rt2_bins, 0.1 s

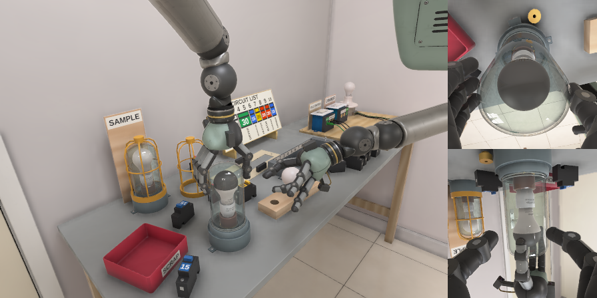R 345 115 148, 61 71 -34, -76 65 -1, 54, tips 0 -37 145, 23 99 132, 0 35 146, -23 103 129. L 420 215 179, 0 0 -100, -47 -88 -1, 96, tips 0 57 145, 23 -55 147, 0 -56 147, -23 -56 147. Base. Camera 34 656 494, 61 -70 -38, -77 -63 -6

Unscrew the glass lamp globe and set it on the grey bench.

0 128 128 128 128 128 128 146 128 128 128 128 128 128 128 128 128 128 128 128 128 128 128 127 127 98 74 128 126 128 128 131 128 128 131 128 128 131 128 128 128 128
